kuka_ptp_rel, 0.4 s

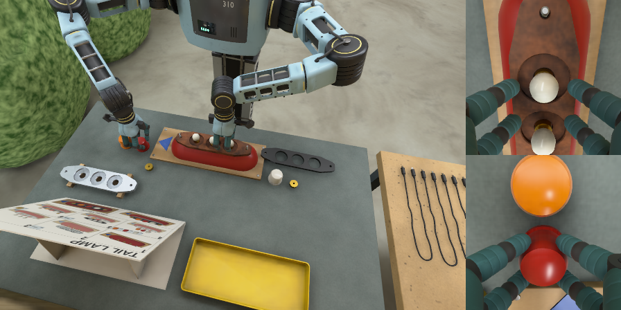R joints 99 44 -123 100 -88 62 49, 470 -207 857, 0 0 -100, -100 -8 0, 20, tips 19 -18 130, 19 18 130, -19 19 130, -19 -19 131. L joints 97 38 -109 113 -90 75 78, 415 113 918, 0 0 -100, 100 8 0, 40, tips 19 28 131, 19 -28 131, -19 -29 131, -19 28 131. Torso joints 712. Base. Camera 854 266 1570, -51 -14 -85, -29 96 1

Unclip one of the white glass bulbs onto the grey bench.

R: PTP_REL {A1 -0.04, A2 -0.04, A3 0.03, A4 -0.08, A5 0.02, A6 0.02, A7 -0.04}
R: GRIP(4.8)
R: SET_index({index_x 1.0, index_y 0.6, index_z -0.3})
R: SET_middle({middle_x 1.0, middle_y 0.4, middle_z 0.7})
R: SET_ring({ring_x 1.0, ring_y 0.1, ring_z -0.1})
L: PTP_REL {A1 0.04, A2 0.04, A3 0.05, A4 -0.06, A5 0.13, A6 0.09, A7 -0.62}
L: GRIP(16.1)
L: SET_thumb({thumb_x 0.0, thumb_y -12.8, thumb_z 0.0})
L: SET_index({index_x 0.0, index_y 12.4, index_z 0.1})
L: SET_middle({middle_x 0.0, middle_y 12.2, middle_z 0.0})
L: SET_ring({ring_x 0.0, ring_y -11.7, ring_z 0.0})
